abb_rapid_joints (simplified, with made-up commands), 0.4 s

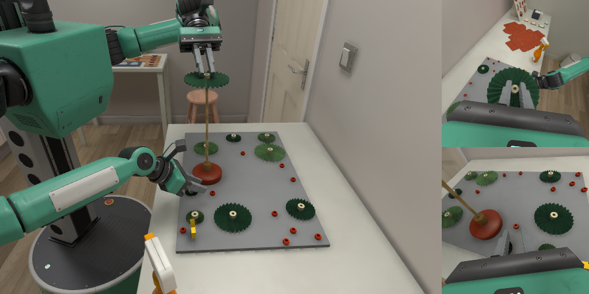R joints 69 52 -84 120 -132 42 34, 590 -107 63, 54 54 -64, 71 -70 0, 26. L joints 103 38 -76 113 -93 60 27, 571 3 361, 44 -62 -65, -82 -57 0, 17. Torso joints 544. Base. Camera 829 -668 591, -25 80 -55, 95 32 2
T_ROB_R: MoveAbsJ [69.1,52.0,-84.5,119.6,-132.4,41.8,34.5], v10, fine, tool0;
T_ROB_R: g_MoveTo 26.4;
T_ROB_L: MoveAbsJ [102.6,37.6,-76.2,113.0,-93.0,60.0,27.0], v10, fine, tool0;
T_ROB_L: g_MoveTo 17.4;
Set_torso [544.4];
Set_base [0.0,0.0,0.0];

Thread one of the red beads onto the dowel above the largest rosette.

T_ROB_R: MoveAbsJ [67.1,47.3,-84.5,114.5,-134.9,41.3,34.7], v100, fine, tool0;
T_ROB_L: MoveAbsJ [99.9,38.2,-77.5,115.0,-96.5,58.2,28.3], v80, fine, tool0;
T_ROB_L: g_MoveTo 16.5;
Set_base [0.1,-0.2,0.0];
